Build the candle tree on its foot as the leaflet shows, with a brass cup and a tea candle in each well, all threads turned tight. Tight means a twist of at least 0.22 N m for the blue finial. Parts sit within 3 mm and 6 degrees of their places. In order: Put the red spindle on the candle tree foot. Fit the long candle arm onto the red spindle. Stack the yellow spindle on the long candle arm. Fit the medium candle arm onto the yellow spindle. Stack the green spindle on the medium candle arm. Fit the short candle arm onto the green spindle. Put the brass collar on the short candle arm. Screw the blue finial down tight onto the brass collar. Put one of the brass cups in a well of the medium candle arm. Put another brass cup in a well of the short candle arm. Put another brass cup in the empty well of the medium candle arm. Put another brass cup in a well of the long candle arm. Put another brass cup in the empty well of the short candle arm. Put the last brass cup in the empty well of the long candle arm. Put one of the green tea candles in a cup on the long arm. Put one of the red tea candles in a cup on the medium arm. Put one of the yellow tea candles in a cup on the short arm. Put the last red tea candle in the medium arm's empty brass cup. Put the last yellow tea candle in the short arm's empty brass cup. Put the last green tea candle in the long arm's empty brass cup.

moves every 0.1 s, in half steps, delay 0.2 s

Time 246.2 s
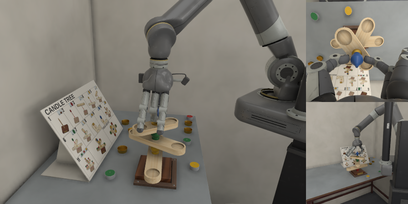C520 R509578423500600500492500400037t500468658i530624657m500528660r470624657e581456466

R502500501500396500500
R500500500500396500500
R500500500500398500500
R501500503500404500500t500505500m500495500e486522540
R501500503500422500500
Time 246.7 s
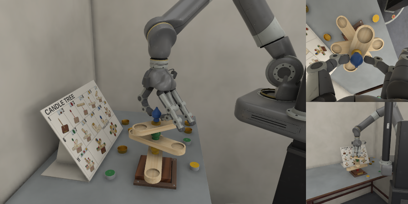C520 R509578423500600500580500440037t500468658i530624657m500528660r470624657e578460474

R499502502500448500500t500505500m500495500
R501500498500476500500t500501499m500498499
R501500498500504500500t500507496i500497502m500486493r500495504
R501500498500532500500t500514493i500494505m500476487r500493506
R501500498500558500500t500517491i500492506m500473484r500492506
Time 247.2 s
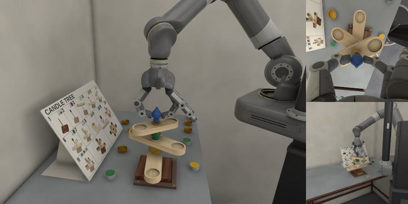C520 R509578423500600500600500499030t500472658i530624657m500525660r470624657e576463480

R501498498500584500500t500516492i500492506r500492506
R501498498500600500500t500518492i500492506m500473485r500492506
R498498499500604500500i500492505r500492505
R498498499500604500500t500517493i500492505m500474487r500492505
R499498497500604500500t500515493i500492505m500475487r500492505
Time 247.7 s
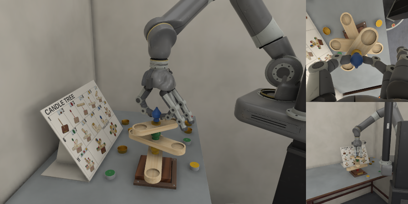C520 R509578423500600500580500440026t500473657i530614665m500523659r470614665e578460475

R498498499500604500500t500514494i500492505m500477489r500492505
R498500499500604500500t500513494i500492505m500478489r500492505
R497500501500604500500t500512495i500492504m500479490r500491504
R497500501500604500500i500494503m500480491
R499500502500604500500t500511495i500496502m500481491r500496502
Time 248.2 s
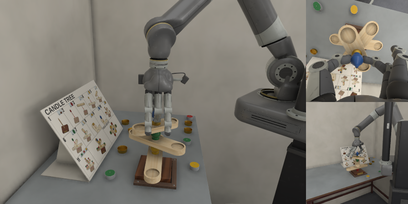C520 R509578423500600500492500400027t500474657i530602673m500523659r470602673e580457467

R499500502500604500500i500497501
R499500504500604500500
R499500504500604500500m500482491
R499500504500604500500r500499500
R499500504500604500500
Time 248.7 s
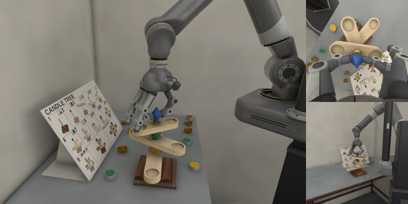C520 R509578423500600500411500454027t500474657i530595676m500524660r470595676e583455459

R499500504500604500500
R501500504500604500500
R501500503500604500500
R501500503500604500500
R501500503500604500500
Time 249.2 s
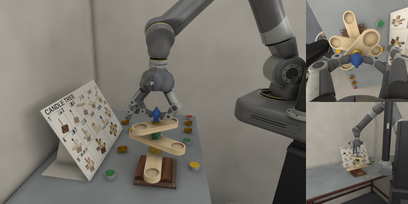C520 R509578423500600500414500551027t500473657i530595676m500523660r470594676e585453453

R501500503500602500500
R502500501500600500500
R502500501500600500500
R502500501500598500500
R502500501500598500500e505498491
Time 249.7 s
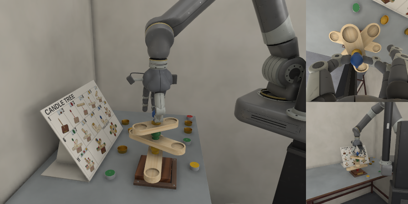C520 R509578423500600500496500600027t500473657i530595676m500523660r470594676e586453448

R502500501500600500500
R504500501500588500500
R504500499500570500500
R502500501502544501500
R502500501500518500500
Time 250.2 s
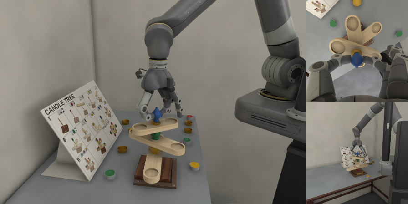C520 R509578423501600500578500563027t500473657i530595676m500523660r470594676e587453444

hold
hold
Rt500508497m500486494
R502500501500494500500t500502499m500496499
R502500501499474502500t500499500m500501500
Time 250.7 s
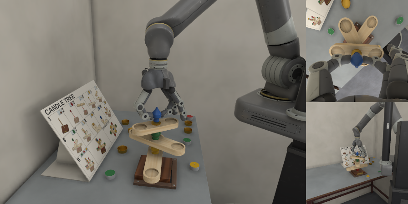C520 R509578423501600500589500545027t500473657i530595676m500523660r470594676e587453443

R502500501499448502500t500498500m500502500
R502500501500424500500t500497500m500503500
R500502500500408500500t500497500m500503500
R500500500500402500500
R500498500500400500500t500499500
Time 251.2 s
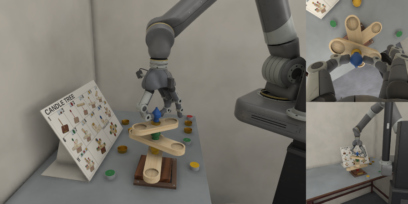C520 R509578423500600500567500574032t500470658i530595676m500526660r470594676e587452445

R498498499500398500500i500509496m500501500r500509496
R498500499500398500500i500517491m500501500r500519490
R500500500500398500500i500517490m500501500r500520489
R499500502500396500500i500516489r500516489
R500500500500396500500i500514490r500511491
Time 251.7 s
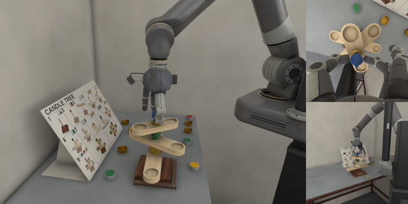C520 R509578423500600500476500597037t500468658i530603673m500528660r470603673e586453450

R498500499500396500500i500510492r500509493
R500500500500396500500i500507495r500507494
R501500498498396499500
R501500498501396498500
R500500500500398500500i500501499
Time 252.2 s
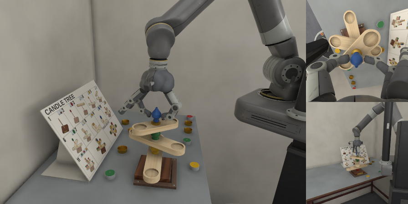C520 R508578423499600500405499531037t500468658i530622659m500529660r470623659e584454455

R501500498500398500500
R502500501500396500500e489508530
R500500500500396500500
R500500500500396500500
R503500499501396498500
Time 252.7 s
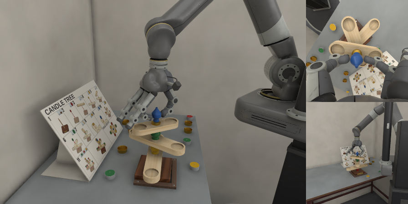C520 R509578423500600500423500436037t500468658i530625657m500529660r470624657e582455462

R502500501501398498500
R499500502500396500500
R502500501500396500500
R502498501500396500500
R502500501500398500500
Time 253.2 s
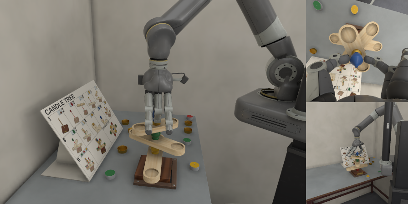C520 R509578423500600500514500401037t500468658i530625657m500529660r470624657e579458469

R500500500500398500500
R502502501500396500500e482526545
R501500503500404500500t500505500m500495500e477538560
R499500504500426500500
R500500500500452500500t500505500m500495500
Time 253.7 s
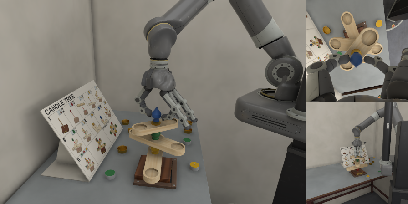C520 R509578423500600500591500460037t500468658i530625657m500529660r470624657e576462478

R501500496500478500500t500501499i500499501m500496498
R501500498500506500500t500508496i500494505m500485492r500495505
R502500501500536500500t500515492i500493506m500476486r500493506
R503500499500562500500t500517491i500492506m500473484r500493506e511480470
R501498498500586500500t500519492i500492506m500473485r500490508e523464440
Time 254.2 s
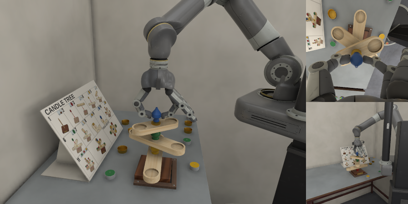C520 R509578423500600500600500496029t500472657i530623658m500524659r470624658e574466484

R501498498500600500500t500518492i500492506r500494505
R500498500500604500500i500492505m500474486r500495503
R500498500500604500500t500516493i500492505m500475487
R500498500500604500500t500515493i500492505m500476488r500497502
R500498500500604500500t500513494i500492505m500478489r500494504
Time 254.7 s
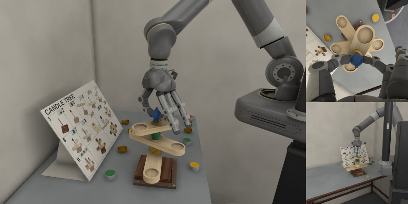C520 R509579423500600500565500424026t500473657i530611667m500523659r470610669e578460473

R500500500500604500500i500492505m500479490
R498500499500604500500t500512495i500492504m500480491r500497502
R498500499500604500500t500511495m500481491
R500500500500604500500m500482491
R499500502500604500500i500497501r500501499
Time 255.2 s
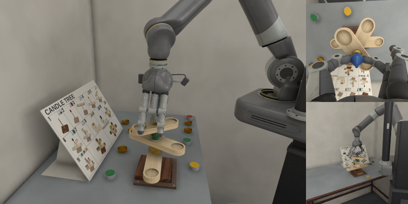C520 R509579423500600500470500405027t500473657i530599675m500523659r470604673e581457465

R499500502500604500500m500482492
R499500502502604501500
R499500502500604500500t500511495r500498501
R499500502500604500500r500496502
R499500502500604500500
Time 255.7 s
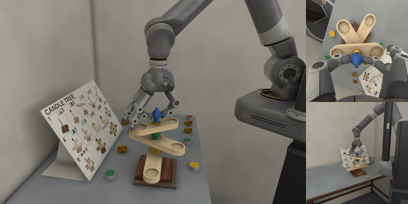C520 R509579423500600500403500475027t500473657i530594676m500523660r470605672e583455458

R501500503500604500500
R501500503500604500500m500483492r500497501
R501500503500604500500
R501500503500604500500t500510495r500497501
R501500503500604500500r500496502
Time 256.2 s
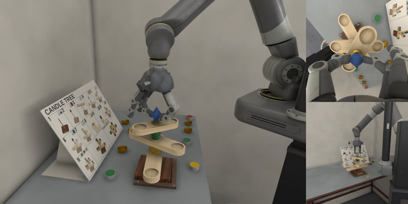C520 R509579423500600500428500569027t500473657i530594676m500523660r470600674e585453452

R502500501500602500500
R502500501500602500500
R502500501500600500500
R502500501499598502500
R502500501499598502500
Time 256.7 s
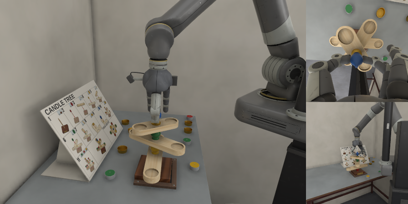C520 R509579423500600500520500598027t500473657i530594676m500523660r470595676e586453447

R502500501500584500500
R502500501500566500500
R502500501500540500500
hold
hold
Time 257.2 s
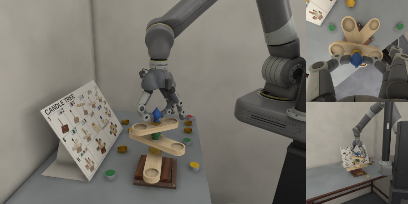C520 R509579423500600500586500551027t500473657i530594676m500523660r470595676e588453442

Rt500510496m500485493
R502500501500494500500t500504498m500493497
R502500501500474500500t500499500m500500501
R500500500500450500500t500498500m500502500
R500500500500426500500t500497500m500503500
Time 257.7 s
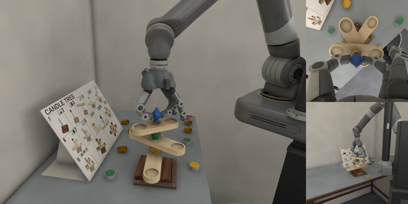C520 R509579423500600500588500547028t500472657i530594676m500523660r470595676e588453442

R500500500500408500500t500497500m500503500
R499500502500402500500
R499500502498400499500i500504498m500503500r500504498
R498498499498400499500t500500501i500515492r500516491
R498498499500398500500i500517491r500522487
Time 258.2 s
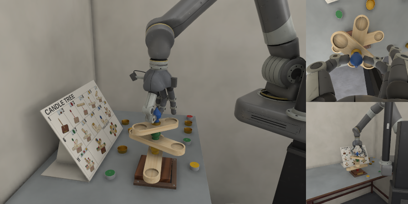C520 R509579424500600501535499594035t500469657i530594676m500527660r470595676e587453445

R500500500500396500500t500501500i500516490r500521486
R500500500498396499500i500515490r500514489
R498500499500396500500i500512491r500508493
R498500499500396500500i500509493r500505496
R501500498500396500500i500505496r500503497
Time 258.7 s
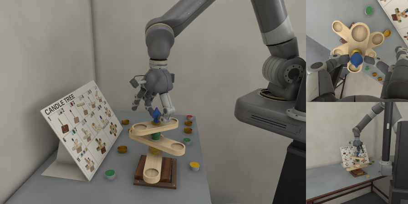C520 R509579423500600500440500580037t500469658i530615665m500529660r470619662e585453451

R500500500500398500500
R500500500498398499500r500501499
R500500500498396499500
R500500500500396500500
R503500499500396500500e489506528
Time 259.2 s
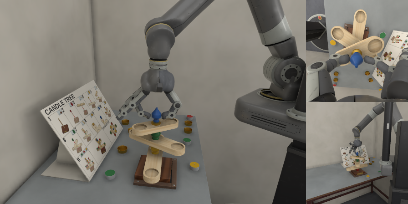C520 R508579423500600500400500491037t500469658i530625657m500529660r470624657e583454456

R503500499500396500500
R502500501500398500500
R502500501502396501500
R500500500502396501500
R500500500500396500500
